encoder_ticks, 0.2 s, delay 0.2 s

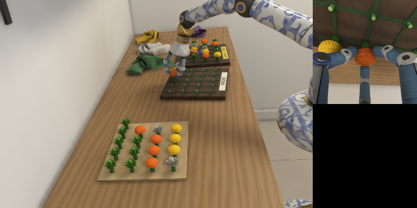R joints 41 63 -5 50 21 56 -117, 598 -426 67, 31 1 -95, 41 90 14, 31, tips 0 -23 146, 21 12 146, -21 12 146. Torso joints 511. Base. Camera 469 1045 663, 14 -88 -45, -99 -10 -11
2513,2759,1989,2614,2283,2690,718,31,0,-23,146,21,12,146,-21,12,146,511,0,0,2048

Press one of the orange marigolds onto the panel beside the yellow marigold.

2513,2771,1992,2617,2284,2675,715,15,0,-8,139,2,0,136,-2,1,136,511,0,0,2048
